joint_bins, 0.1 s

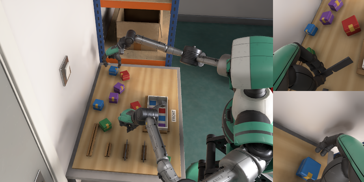R joints 82 32 -41 50 47 -69 7, 744 -345 75, -1 0 -100, 100 -3 -1, 60, tips 15 10 124, 24 84 125, 6 84 125, -10 40 66, -22 39 59. L joints 101 51 -88 115 69 -58 34, 530 73 89, 4 -1 -100, -81 59 -4, 0, tips 15 -38 124, 23 -51 125, 7 -52 125, -10 -41 57, -22 -41 51. Torso joints 180. Base. Camera 345 778 1016, 16 -70 -70, -97 -23 1

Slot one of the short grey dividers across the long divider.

128 128 128 129 128 128 128 158 128 128 128 128 128 128 128 128 128 128 128 128 128 128 128 124 119 131 126 145 133 95 0 128 128 128 128 128 128 128 128 128 128 128 128 128 127 127 128 128 128 128
